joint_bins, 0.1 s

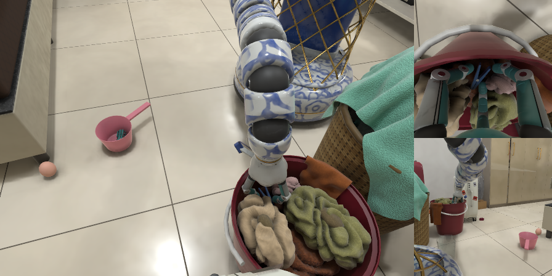R joints 22 19 -28 9 163 34 73, 805 108 273, -2 21 -98, -66 73 17, 40, tips 0 -28 147, 24 14 147, -23 13 146. Torso joints 18. Camera 1149 88 851, -57 -27 -77, -47 88 4

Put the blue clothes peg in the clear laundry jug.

128 128 128 128 128 128 128 71 128 131 128 126 127 128 130 127 128 128
